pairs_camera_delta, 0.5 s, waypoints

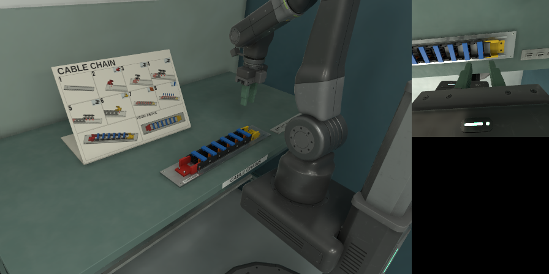R 143 -126 1065, -8 85 51, 69 -33 65, 32. Base. Camera 593, 8 -85 -52

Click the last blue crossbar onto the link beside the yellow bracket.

done
